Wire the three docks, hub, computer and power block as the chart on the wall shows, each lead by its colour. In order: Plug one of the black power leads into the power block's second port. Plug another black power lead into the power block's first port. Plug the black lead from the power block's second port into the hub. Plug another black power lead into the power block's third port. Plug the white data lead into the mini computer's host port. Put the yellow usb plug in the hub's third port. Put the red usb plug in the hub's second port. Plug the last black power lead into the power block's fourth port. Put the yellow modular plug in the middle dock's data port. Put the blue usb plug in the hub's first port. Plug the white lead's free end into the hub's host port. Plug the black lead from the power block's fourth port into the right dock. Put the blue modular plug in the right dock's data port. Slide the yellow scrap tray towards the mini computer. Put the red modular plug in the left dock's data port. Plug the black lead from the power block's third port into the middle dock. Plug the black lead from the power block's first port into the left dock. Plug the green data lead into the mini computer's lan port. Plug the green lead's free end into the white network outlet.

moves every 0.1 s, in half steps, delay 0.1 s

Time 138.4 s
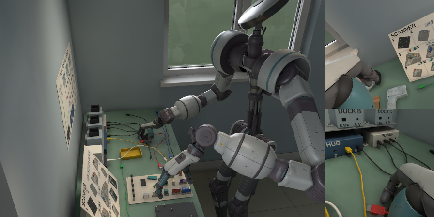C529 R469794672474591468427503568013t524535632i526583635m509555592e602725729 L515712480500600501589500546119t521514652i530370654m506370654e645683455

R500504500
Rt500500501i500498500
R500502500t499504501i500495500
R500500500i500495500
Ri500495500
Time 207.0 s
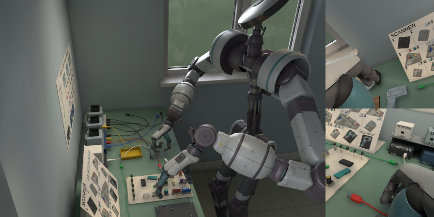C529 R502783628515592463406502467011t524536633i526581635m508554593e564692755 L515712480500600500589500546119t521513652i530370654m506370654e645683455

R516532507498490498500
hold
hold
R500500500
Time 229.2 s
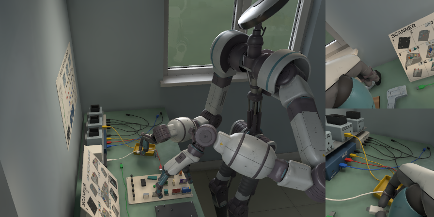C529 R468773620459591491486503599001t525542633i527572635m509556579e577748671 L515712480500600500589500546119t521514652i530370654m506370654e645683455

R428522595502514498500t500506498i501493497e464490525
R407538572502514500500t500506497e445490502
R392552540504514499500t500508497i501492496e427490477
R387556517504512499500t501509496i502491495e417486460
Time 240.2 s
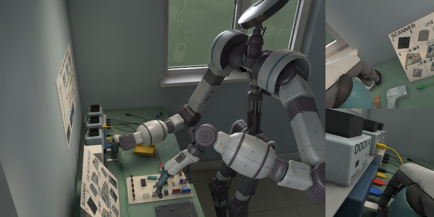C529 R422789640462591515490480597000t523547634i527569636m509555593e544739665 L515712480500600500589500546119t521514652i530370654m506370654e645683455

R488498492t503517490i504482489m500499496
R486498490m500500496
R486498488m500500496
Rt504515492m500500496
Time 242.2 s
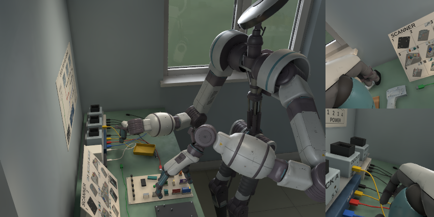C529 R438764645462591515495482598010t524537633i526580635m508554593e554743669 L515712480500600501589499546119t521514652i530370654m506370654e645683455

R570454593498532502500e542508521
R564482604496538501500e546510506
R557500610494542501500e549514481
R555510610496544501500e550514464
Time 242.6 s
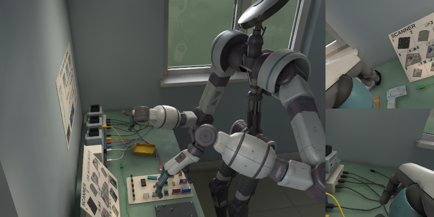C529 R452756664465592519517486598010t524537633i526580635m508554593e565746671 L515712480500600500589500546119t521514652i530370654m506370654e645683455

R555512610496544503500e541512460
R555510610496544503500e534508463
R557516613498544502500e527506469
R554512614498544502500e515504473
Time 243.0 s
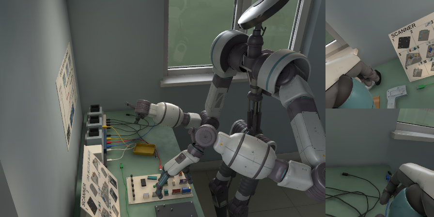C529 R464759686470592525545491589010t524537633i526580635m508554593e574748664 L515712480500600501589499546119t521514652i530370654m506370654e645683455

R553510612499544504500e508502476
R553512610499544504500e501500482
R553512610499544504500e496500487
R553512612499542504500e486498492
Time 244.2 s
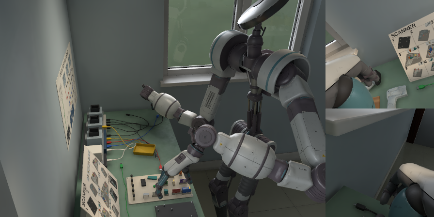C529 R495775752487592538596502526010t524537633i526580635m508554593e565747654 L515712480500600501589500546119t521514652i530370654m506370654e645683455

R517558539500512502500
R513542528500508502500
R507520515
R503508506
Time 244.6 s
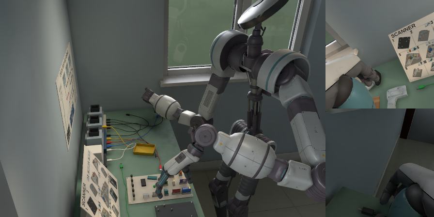C529 R499786760489591539598504519010t524537633i526580635m508554593e563746658 L515712480500600501589500546119t521514652i530370654m506370654e645683455

hold
hold
R501506506
R500512512502502500500
R500518522
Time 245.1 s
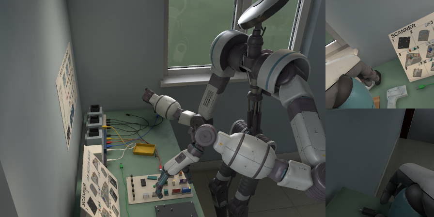C529 R499787760489591539598504519010t524537633i526580635m508554593e563746659 L515712480500600501589500546119t521514652i530370654m506370654e645683455

R501524526502502500500
R501524526
R500524520e498498521
R498518513
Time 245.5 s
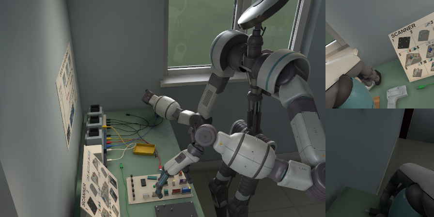C529 R499791765490591541598503517010t524537633i526580635m508554593e562746662 L515712480500600501589500546119t521514652i530370654m506370654e645683455

R501516506
R500510502
hold
Rt500499500
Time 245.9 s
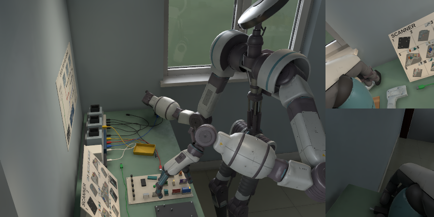C529 R499794767490591541598503518010t524537633i526580635m508554593e562746664 L515712480500600501589500546119t521514652i530370654m506370654e645683455

Rt500502499i500497499m500500499
Rt501505498i501494498m501500496
R500500500t501511496i502489496
Rt502516493i503485493m500500496
Rt501514495i502488495m500500496
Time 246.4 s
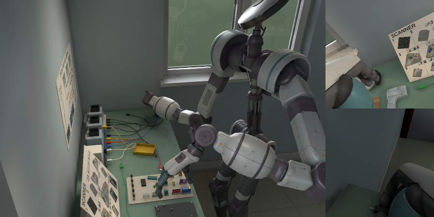C529 R499795767490591541598503518002t525542631i527574633m509554589e562746664 L515712480500600500589500546119t521514652i530370654m506370654e645683455

Rt501508497i501492497m500500496
Rt500504499i500495499m500500496
Rt500503499i500496499m500500496
Ri501496498m500500496
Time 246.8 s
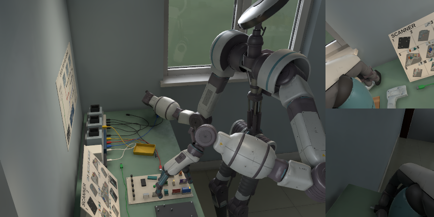C529 R499794767490591541598503518000t525544631i527572634m509554585e562746664 L515712480500600500589500546119t521514652i530370654m506370654e645683455

R500500500t501506499i501493498m500500496
Rt501506498m500501497
hold
R500498500t501508497i502492496m500502499
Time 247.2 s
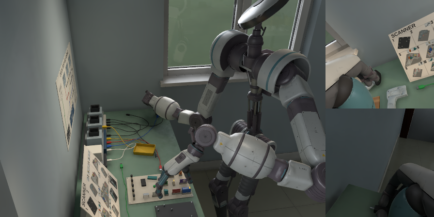C529 R499794767490591541598503518000t525544632i527572635m509554580e562746664 L515712480500600501589500546119t521513652i530370654m506370654e645683455

R498494500t501507498i502493497m500501499
R498484500i501493497
R500474500
R500468500t501506497
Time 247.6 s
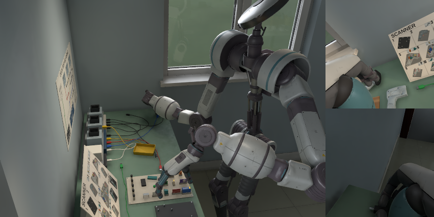C529 R499793767490591541598503518000t525545633i528572635m509556578e562746664 L515712480500600500589500546119t521514652i530370654m506370654e645683455

R500466500
R500476500
R500488500
hold
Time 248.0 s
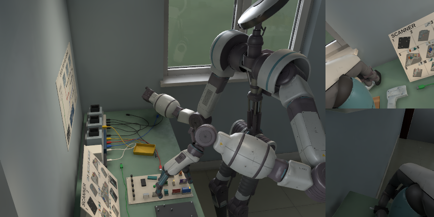C529 R499787767489591541598504518000t524544633i527572635m509556578e561746663 L515712480500600500589500546119t521514652i530370654m506370654e645683455

hold
R493478497500494498500
R484454493500486498500
R467428484500476498500
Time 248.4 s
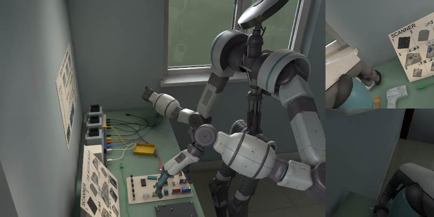C529 R498785767490591540598503519000t524544633i527572635m509556578e561746663 L515712480500600500589500546119t521514652i530370654m506370654e645683455

R448422473500468498500e507502507
R426430463500462498500t501508496i502491495e501500508
R410450455499458496500t501510495i502490494e495498505
R397468448500454498500t502512495i503488493e488496502
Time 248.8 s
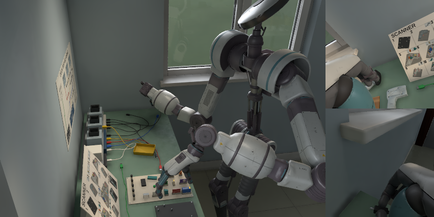C529 R488771762483591537592501539000t524544633i527572635m509556578e562746664 L515712480500600501589500546119t521513652i530370654m506370654e645683455

R395476446500454498500t502510496i502489494e486496503
R394482444500454498500t502511495i502488493e484496503
R392480445502454498500t502513494i502486492e481494506
R392480445502454500500t503515493i503485491e479492508
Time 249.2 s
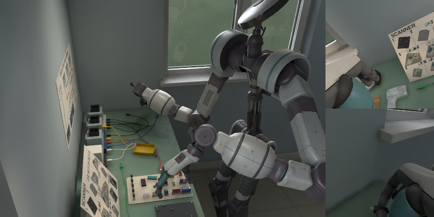C529 R467765751475592530575499566000t524545633i528572635m509556578e559745665 L515712480500600500589500546119t521514652i530370654m506370654e645683455

R393480447500454500500t502515492i502484490e476492511
R395482446500454500500t502516492i500483490e474490511
R392482445500454500500t502517491e470490512
R390478445500454500500e466486514
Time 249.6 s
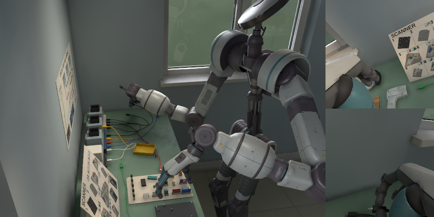C529 R445761739468592522551497586000t524545633i534571635m509556578e553743667 L515712480500600501589500546119t521513652i530370654m506370654e645683455

R393484447500454500500e464484517
R391486447502454502500e462482517
R395498448502456502500e464482517
R410520462500462500500e473486517
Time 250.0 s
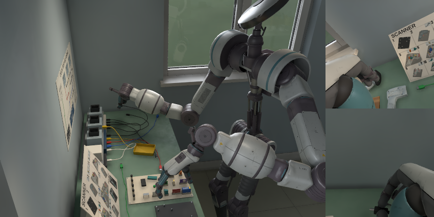C529 R422757728464592513522495597000t523546633i528572636m509556578e545739670 L515712480500600500589500546119t521514652i530370654m506370654e645683455

R428540475498470502500e483490517
R453546488498478502500e492496514
R470540493498486502500t506516492
R486522499500492502500
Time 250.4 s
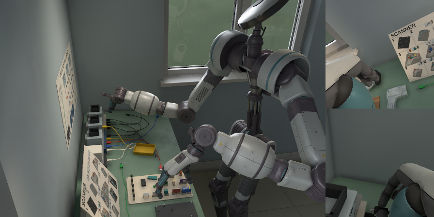C529 R407763721463593506500494600000t523546633i528572636m509556578e540737673 L515712480500600500589500546119t521514652i530370654m506370654e645683455

hold
Rt505515492i503484490
R500500500498500502500t504511495i502488493m500500499
R500502500t504507497i502491495
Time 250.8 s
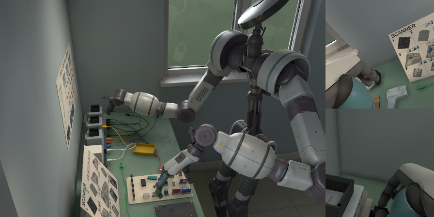C529 R405766721462593505496494600000t524545633i527572636m509556578e540737674 L515712480500600500589500546119t521514652i530370654m506370654e645683455

hold
Rt502507497
Rm500500501
hold
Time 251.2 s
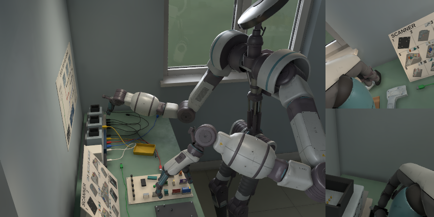C529 R405766721462592504496494600000t526545634i528571635m509556577e540737674 L515712480500600500589500546119t521514652i530370654m506370654e645683455

hold
R500502502
hold
hold
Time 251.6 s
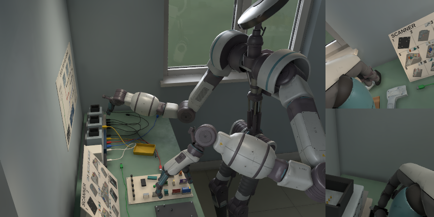C529 R405766721462592504496494600000t526544634i528571635m509556578e540737674 L515712480500600500589500546119t521514652i530370654m506370654e645683455

hold
hold
R493494495504482501500
R485488495507466505500
R483490497505472503500t501509496i501491495
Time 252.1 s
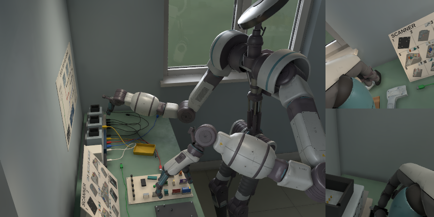C529 R404766721461592503492493599000t526544634i528571635m509556578e541737675 L515712480500600501589500546119t521514652i530370654m506370654e645683455

R484496499500488502500t502511495i502489494
R485500497t502510495i502490494
R489502496t501508496i501492495
R491500496
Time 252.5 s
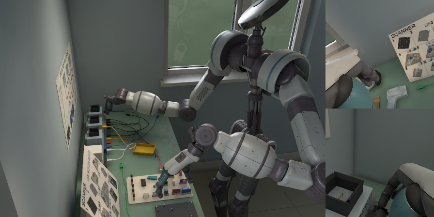C529 R401765720460592500480491598000t526544634i528571635m509556578e542737679 L515712480500600500589500546119t521514652i530370654m506370654e645683455

R491500498
Rt502509496i502491495
Rt502511495i502489494
Rt502513494i502488493
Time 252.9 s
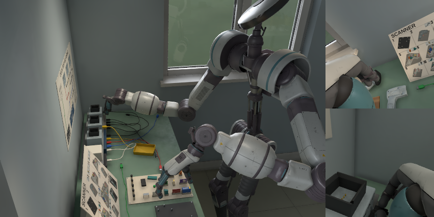C529 R400765720460592500480491598000t525544634i527571635m509556578e541736678 L515712480500600500589500546119t521514652i530370654m506370654e645683455

Rt503514493i503486492
Rt503517491i503484490
R491500498t503518491i503483490
R487500494i501482489
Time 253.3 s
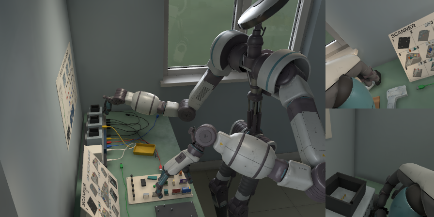C529 R400765721460592501481491598000t526546633i533571636m509556578e541736678 L515712480500600500589500546119t521513652i530370654m506370654e645683455

R483500487i496482488
R484502489
Rt506516491i503482488
hold
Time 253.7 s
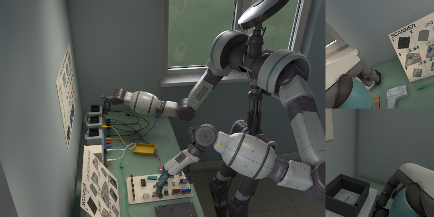C529 R398764720460592501481491598000t523546633i528572636m509556578e539736678 L515712480500600501589500546119t521514652i530370654m506370654e645683455

R491504494
hold
hold
hold
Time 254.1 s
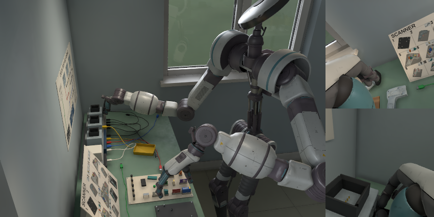C529 R398764720460591501481491598000t523546633i528572636m509556578e539736678 L515712480500600500589500546119t521514652i530370654m506370654e645683455

R497502496t504513494i502486492
R502500500500500500500t501504498i501495498
R502500500t499500500i501500500
R504500499t499499500i500501500
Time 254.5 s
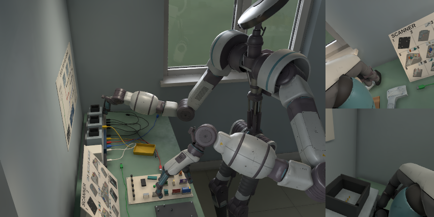C529 R398764719459591501481491598000t524545634i527572636m509556578e540736678 L515712480500600500589500546119t521514652i530370654m506370654e645683455

R511498502500506500500i500501500
R519500505500510500500t500498500i500502500
R521506506500512500500t500496500i499503500m500499504
R521514506502512498500i499503500m500499506e509504496
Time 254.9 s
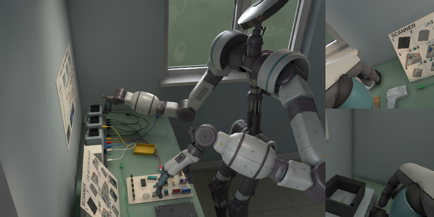C529 R401764720459591502485491598001t523544634i528574636m509556578e540736677 L515712480500600501589500546119t521514652i530370654m506370654e645683455

R513512504m500500507
R504504501500504500500t501499500m500500508
Rm500500507
Rm500499506
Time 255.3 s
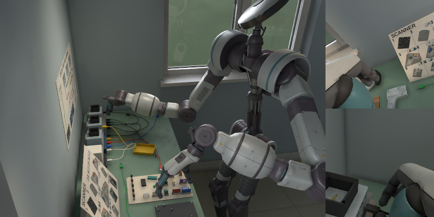C529 R403766721460591504490491599004t524541634i527576636m509555588e542737676 L515712480500600500589500546119t521514652i530370654m506370654e645683455

R500500500t500503500i500497500
R500502500t500505500i501494500m500500502
R502506502t500505500
Rt500504500i501494500
